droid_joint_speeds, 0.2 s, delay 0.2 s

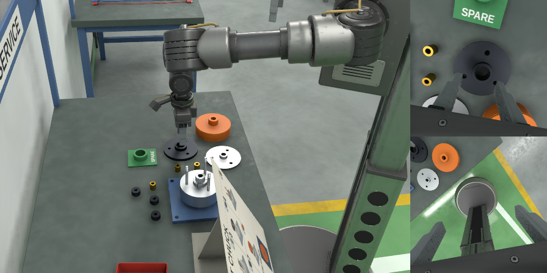R joints 115 14 -71 143 -83 34 -135, 301 -102 410, 0 0 -100, 0 -100 0, 110. L joints 83 17 -117 88 -61 -5 7, 512 159 64, -1 0 -100, 43 -90 -1, 51. Torso joints 895. Base. Camera 130 1256 957, 21 -76 -61, -96 -29 3

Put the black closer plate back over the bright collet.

[0.00, 0.02, 0.00, 0.01, 0.00, 0.00, -0.01, 0.00, 0.00, -0.02, 0.00, -0.03, -0.01, 0.01, 0.00, 0.53, 0.000, 0.000, 0.000, 0.00]
